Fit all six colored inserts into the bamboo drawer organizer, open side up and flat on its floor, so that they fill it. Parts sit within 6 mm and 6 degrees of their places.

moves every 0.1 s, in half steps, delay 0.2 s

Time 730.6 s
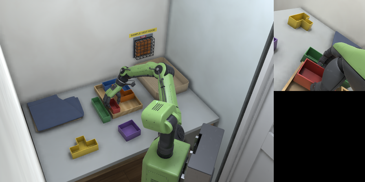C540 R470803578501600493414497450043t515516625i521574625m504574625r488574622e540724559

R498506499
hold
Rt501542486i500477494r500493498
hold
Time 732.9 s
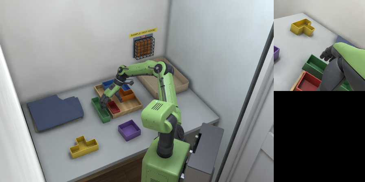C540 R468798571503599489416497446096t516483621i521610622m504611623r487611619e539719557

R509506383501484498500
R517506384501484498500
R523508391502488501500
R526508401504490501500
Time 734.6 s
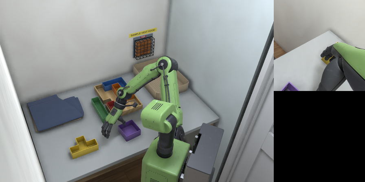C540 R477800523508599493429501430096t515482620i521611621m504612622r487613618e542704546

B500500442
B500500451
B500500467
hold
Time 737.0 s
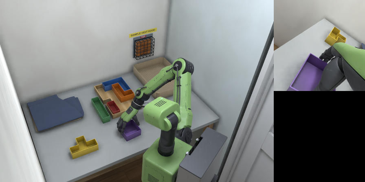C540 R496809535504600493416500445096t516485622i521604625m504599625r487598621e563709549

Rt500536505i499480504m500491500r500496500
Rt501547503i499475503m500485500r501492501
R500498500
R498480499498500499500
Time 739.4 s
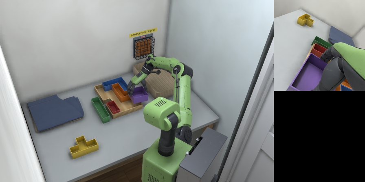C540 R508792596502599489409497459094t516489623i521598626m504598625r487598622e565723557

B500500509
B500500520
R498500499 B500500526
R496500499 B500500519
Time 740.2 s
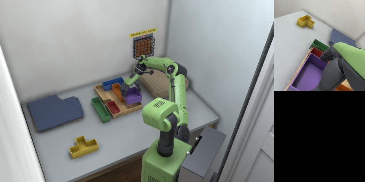C540 R498792593503599490411498454094t516489623i521598626m504598625r487598622e557723558

hold
hold
R493508495502498501500t500543503i500480503r500492501
R487516490504498500500
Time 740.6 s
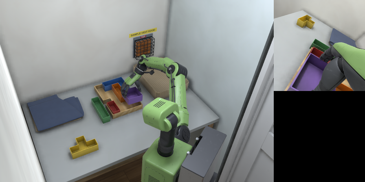C540 R499792594503599490411498454094t514489623i521598626m504598625r487598622e557723558

R488516491
R495512496t501543503
R501514498
R500518500502500501500
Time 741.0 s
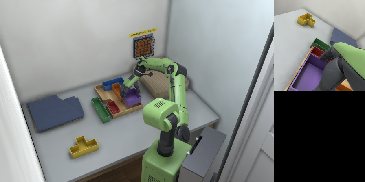C540 R497794592503600492412499453095t514489623i521599626m504598625r487598622e557723558

R499516502
R497512501502500501500
R497510501502500501500t502543503i499479502
R500510500
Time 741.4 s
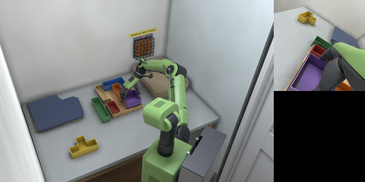C540 R497798592503600493412499453095t515489623i521599626m504598625r487598622e557724558

R500512500502500501500
R500516500
R501522498
R503528499503500499500
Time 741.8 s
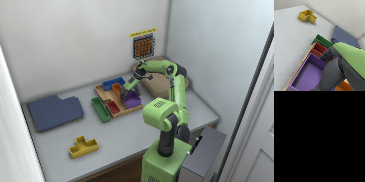C540 R497801593502600494412499453094t516489623i521598626m504598625r487597622e557724559

R503526499
R503522499
R501512498
R500508500502500501500
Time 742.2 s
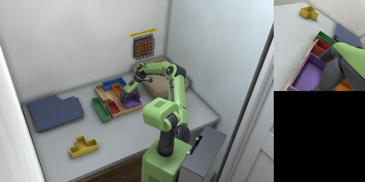C540 R497806593503600495412500453094t516489623i521598626m504598625r487597622e556726560

hold
hold
Rt500542503
hold
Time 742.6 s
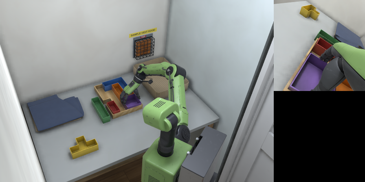C540 R497807593503600496412501453094t516489623i521598626m504598625r487598622e556727560

Rt499532504i500485502m500490500r500494501
Rt500510502i500495501m500496500r500498500
Rt500499500i500501500m500501500r500501500
Rt500498499i500502500m500502500r500502500
Rt500498499i500502500m500503500r500503500
Rt500497498i500503499m500504500r500504500
Rt500496498i500506497m500509499r500510498
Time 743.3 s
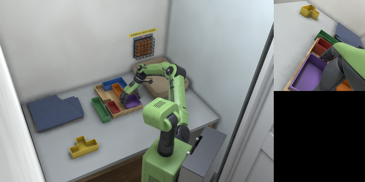C540 R497807593503600496412500453096t516486622i521602626m504600625r487600622e557727560

Rt500498499i500509496
Rt500501501i500508496
Rt500502501i500505498m500502499
hold
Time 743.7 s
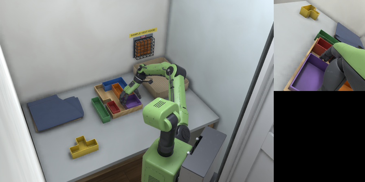C540 R497807593502600496412500453096t516483621i521605624m504609625r487609620e557727560

hold
hold
hold
R500496500t499505502i500495502m500495502r500496502
R500480500498500499500t499512503i500487502m500487502r500488502
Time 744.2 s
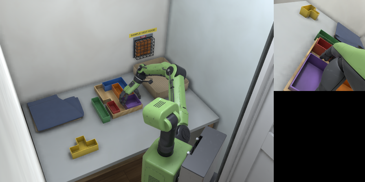C540 R497807593503600496412500453096t516485622i521606624m504610624r487610620e557727560

R498460495496496500500t500512502i500487501
R494450472497480503500t500498499i500496500m500488500r500488500
R488452444500462506500t500492498i500507500m500489500r500489500
R483474416503446510500t500511502i500497501m500499500r500494500
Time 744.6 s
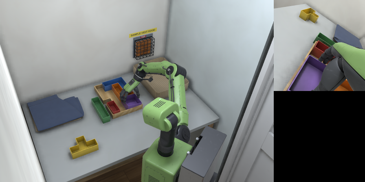C540 R497802592502600494413499451085t515495624i521594626m504598626r487598622e557725559

R482496397506434511500t501533502i500484501m500498500
R486508387506428513500t500502501i500494500m500496500r500497500
R490510389508428514500t500497499i500501499m500495500
R495510397508434514500t500494499i500502499
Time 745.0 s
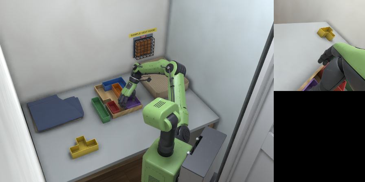C540 R493798574497600497440496420064t515510626i521587627m504592626r487591622e555719556

R499510408506442511500t500505499
R502510428505454510500t500501499i500497499
R505510448503466508500t500502500i500498500
R504506474500482504500t500508500i500496500m500497499
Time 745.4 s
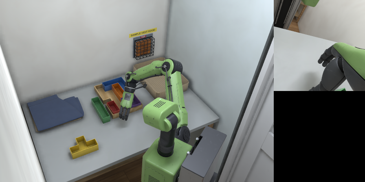C540 R492800554489599500482498402068t515505625i521589626m504588626r487588622e549711551

Rt501523499i500488500m500493499
Rt500502500i500498500m500499500
Rt500493500i500505500m500503501
Rm500504500
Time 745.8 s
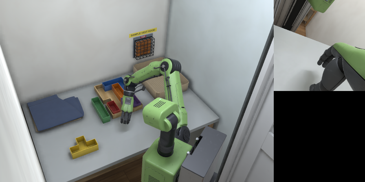C540 R492801549486599499493498400048t516518625i521580625m504583625r487588622e546709549

hold
Ri500501500 B500500501
B500500509
B500500522
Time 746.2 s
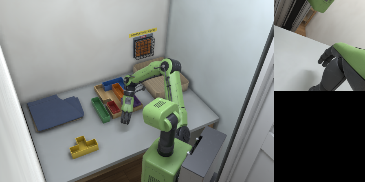C540 R492801549487599499493498400065t515507625i521587626m504587625r487588622e546709549

R499500497 B500500538
B500500551
B500500562
B500500570
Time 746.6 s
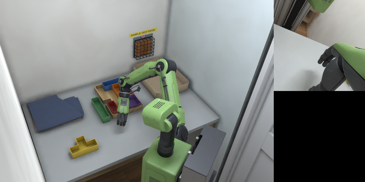C540 R486801546486599498498498400065t515507625i521587626m504587625r487588622e540709549

R498500499502498501500 B500500575
B500500577
B500500576
B500500572
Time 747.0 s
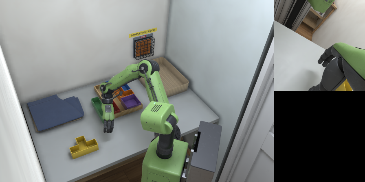C540 R466801532487599496518498402065t515507625i521587626m504587625r487588622e519709546

B500500564
B500500553
B500500540
B500500526
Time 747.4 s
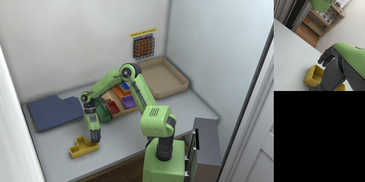C540 R448801513488599494538499408065t515507625i521587626m504587625r487588622e497709537

R502498501500502500500
hold
hold
hold
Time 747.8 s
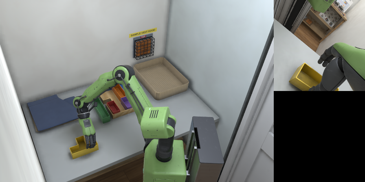C540 R442801505489599493546499411065t515507625i521587626m504587625r487588622e488709533

R500500500
hold
hold
R500522500
R500542500502500501500
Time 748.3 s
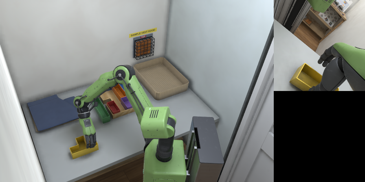C540 R442801505489599493545499411065t515507625i521587626m504587625r487588622e489709533

R500548500
R500536500t500502500i500497500m500496501r500496500
R500518500t500503500i500496500m500495501r500495500
R500506500i500496500m500495500r500495500e498502499
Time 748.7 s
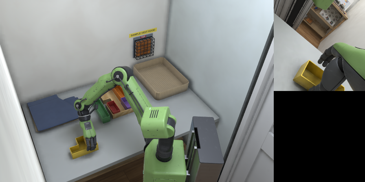C540 R442806505489599493545499411065t515507625i521587626m504587625r487588622e486711534

Rt500503500i500496500m500495500r500495500
Ri500496500m500494500r500495500
R501502498500500500500t500503500i500495500m500495500r500495500
Rt499503500i500495500m500494500r500495500
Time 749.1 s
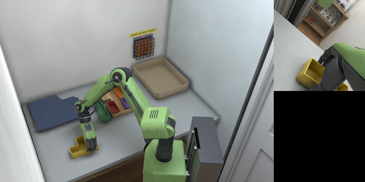C540 R442810506488599494545500411057t515510625i521583626m504581626r487582622e485712534

Rt499504500i500495500m500494500r500495500
Rt500504500i500494500m500494500r500495500
Rt500500499i500494500m500500499r500494500
Ri500494500r500500499
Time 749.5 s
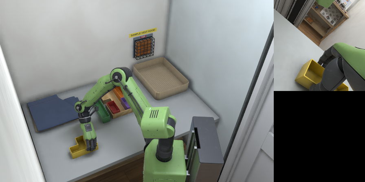C540 R442810505488599494545500411048t515512625i521577626m504575626r487575622e485713534

Rt500508499i500496499m500496499r500498499
Rt501526496i500490497m500491498r501497499
Rt503540490i500482494m500488497r501496499
R500496500t503543487i499478493m500487496r501495499
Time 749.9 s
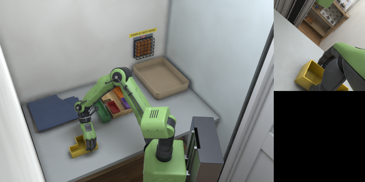C540 R442810505488599494545500411047t515510624i521572626m504574625r487573621e485713534

R498478499t503543487i499477493m500486496
R498454499t503542487
R497424501498500499500r500495499e530468495
R494408510498504499500
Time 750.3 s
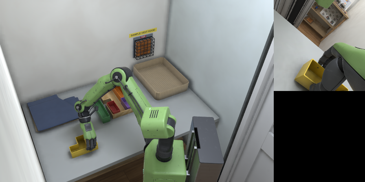C540 R442809505488599493545499411043t516514624i520572625m504572625r488572621e486712534

R477420543495520496500
R459440578493536495500
R453470604492546493500
R456484614494550493500t501542486m501486495r500495499
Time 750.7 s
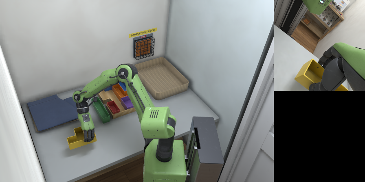C540 R441794507489599493543498410043t517514624i520572625m503572625r487572621e492707534

R461490616495552496500
R468492616499552497500
R473494620501552498500
R476498622503552499500
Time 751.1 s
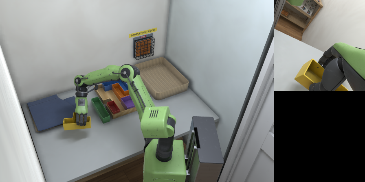C540 R431787531490599491507491401042t517514624i520572625m504572625r487571621e495716544

R483504622504554500500
R487508622505556498500t500542487
R494514620506556496500
R497520617508556497500
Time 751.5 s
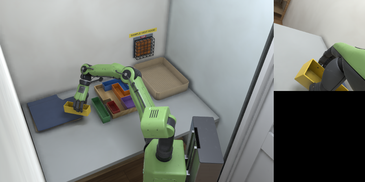C540 R427787556489599495469491405042t517514624i520572625m504572625r487572621e497725550

R501524612510554497500
R505522598509550499500
R506518578507540498500
R505512558507528498500
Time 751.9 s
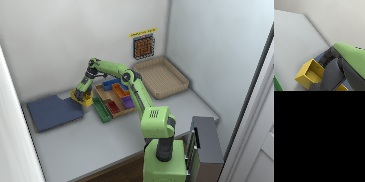C540 R427790581491600502435496424043t516514624i520572625m504572625r487572621e497733554

R501506530504516500500
R498502510t499542487m501485495
hold
hold
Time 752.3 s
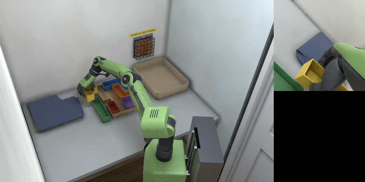C540 R428793593493599507420499440043t516514624i520572625m504572625r487572621e498737555

R493500497506494500500
R490502494508492501500
R490500492
R497498497502498501500
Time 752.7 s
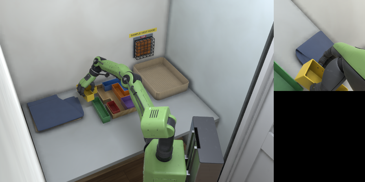C540 R428793593492599509421499439043t515514624i520572625m504572625r487572621e497737555

hold
hold
hold
hold
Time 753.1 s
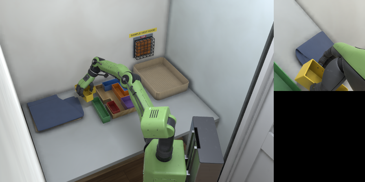C540 R427793592492599511422500437043t515514624i520572625m504572625r487572621e497736554

B500500495
B500500481
R502500501 B500500462
B500500449
R506500502 B500500448
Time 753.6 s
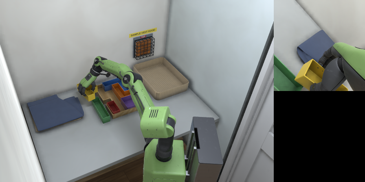C540 R431793596492599511420501440043t515514624i520572625m504572625r487572621e499736555

R502498501 B500500458
B500500477
R495498496
hold
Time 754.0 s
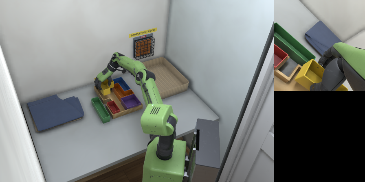C540 R455794610493599512413500451043t515514624i520572625m504572625r487572621e516736561

hold
hold
R500498500
hold
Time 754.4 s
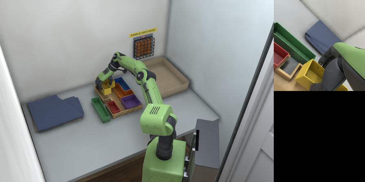C540 R455793610494599512413500451043t515514624i520572625m504572625r487572621e517736561

hold
hold
R494506493499502502500
R489512489499502504500
R493512491
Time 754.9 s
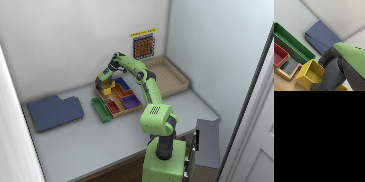C540 R454793610494599512413500451043t515514624i520572625m504572625r487572621e517736561

R498510495
R501514498
R500520500502500501500
R502520501
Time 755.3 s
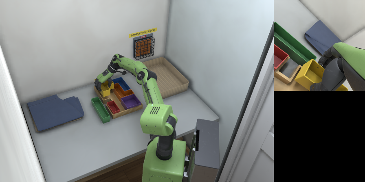C540 R453796609492599511412498452043t515514624i520572625m504572625r487572621e518736561

R501514503502502501500
R501508503
R500508500
R500514500503500499500
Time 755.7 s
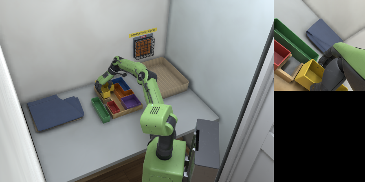C540 R453799609492599512412499452043t515514624i520572625m504572625r487572621e519737562

R500518500
R499524497504500500500
R497526497504500500500e499506502
R497524497504500500500
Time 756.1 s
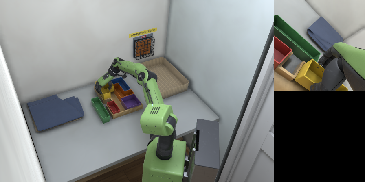C540 R453802609492599513412499453043t515514624i520572625m504572625r487572621e519738562

R496520499503500499500
R497510501503500499500
R500506500
R500508500
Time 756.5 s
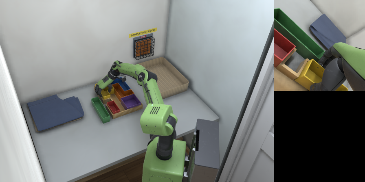C540 R453807609493599515412501453043t515514624i521571625m504572625r487572621e519739562

hold
Rt501542487i500478494m501484494r501494498
hold
Rt500533492i500484496m500488496r500495499
R500504500t500512499i500494499m500496499r500498500
R500498500t500499500i500501500m500501500r500501500
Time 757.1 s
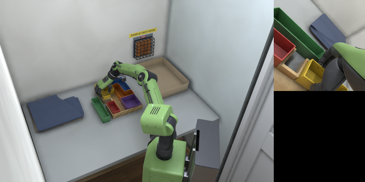C540 R453807609492598516412501453043t515514624i521571625m505572625r487572621e519739562

R499478502498500499500t500499500i500502500m500502500r500502500
R503456499494500500500t501515499i500498500m500498500r500499500
R527448487482496497500t502531494i500487497m500492498r500497500
R553458473469494492500t504543487i500478494m500487496r501495499
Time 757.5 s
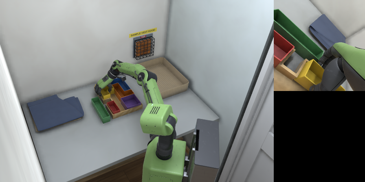C540 R453805609493599515412500453047t515511625i521573625m504573625r487573621e519739562

R582482459456490487500t505546484i499474492m500484494r501494499
R601504451449488487500t506544485
R604514448449488489500t508544485m501484495
R598516452451490487500t510544484i501476493m501485496r500494499
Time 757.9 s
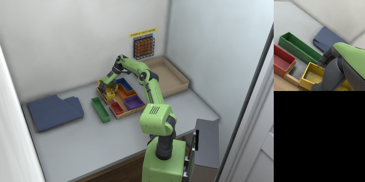C540 R464798603498600491415494448043t510516624i520573625m503574625r488575622e521739563

R580516465461492489500
R560514472469494492500
R535510481
R517510489491500496500
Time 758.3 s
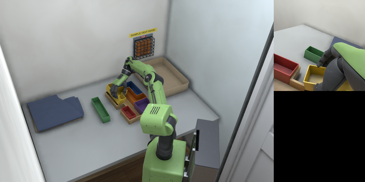C540 R481798594505593464418483445042t507518624i521574626m504576625r488578622e528745565

Rt512542485i499474492m501482495r500492499
hold
R506506496
R503488499
